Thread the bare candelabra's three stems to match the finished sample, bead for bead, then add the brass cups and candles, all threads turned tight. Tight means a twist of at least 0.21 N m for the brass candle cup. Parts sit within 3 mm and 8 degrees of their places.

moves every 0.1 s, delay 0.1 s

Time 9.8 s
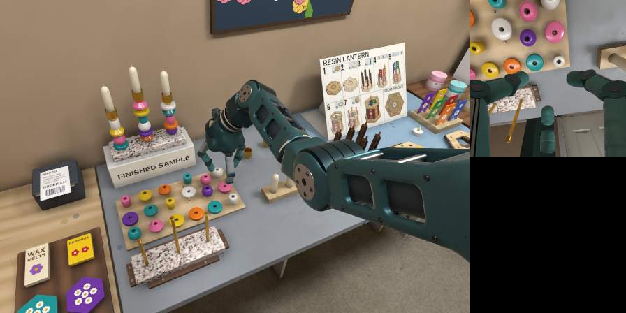C543 R497643388501600500597499475055t500464653i531518653m469518653e537578322

R486500494500497500500 B500500488
R488500495500497500500 B500500489
R488500495500498501500 B500500490
R489500496500498501500 B500500490
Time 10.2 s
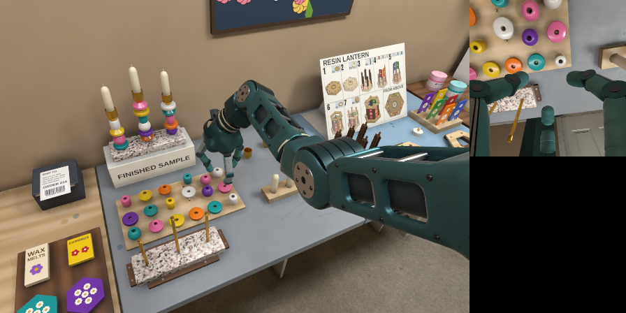C543 R496643387501600500597499476055t500464653i531518653m469518653e537577322

R490500495500498500500 B500500492
R491499496500498500500 B500500493
R492499496500498500500 B500500494
R493500497 B500500495
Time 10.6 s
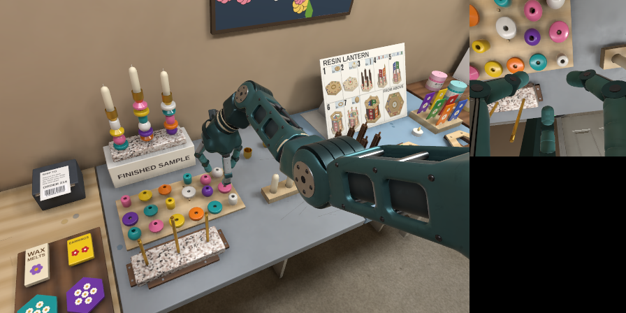C543 R495643387501600500597500476055t500464653i531518653m469518653e537576322

R494500498500499500500 B500500497
R495500498500499500500 B500500498
R496500498
R499500499
